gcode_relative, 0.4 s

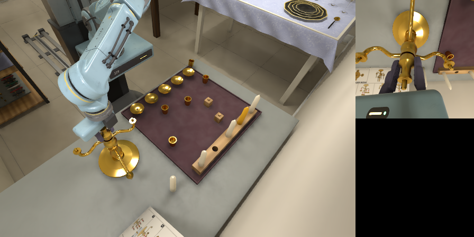R 585 -307 186, 0 0 -100, -17 99 0, 30. Camera 942 -390 684, -39 42 -82, 72 70 2

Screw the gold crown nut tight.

G91 G1 X6.7 Y-0.9 Z-0.1 A-0.2 B-0.2 C-26.4 S0.0
